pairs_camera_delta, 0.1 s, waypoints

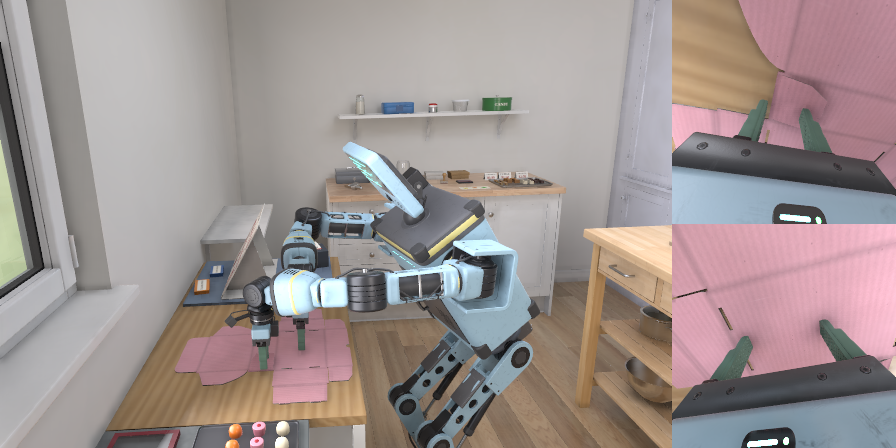R -107 354 1542, 1 96 27, 6 27 -96, 95. L -203 383 1402, 2 96 27, -6 -26 96, 46. Base. Camera 1567, -3 -96 -27

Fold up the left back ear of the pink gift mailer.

R: position x=+1 y=+15 z=+5 rotation rx=+0.9 ry=+0.0 rz=-0.2 grip=+1 | L: position x=+7 y=-40 z=-14 rotation rx=+0.2 ry=-0.6 rz=+0.1 grip=+1 | base forward=+0 left=+0 turn_left=+0.0
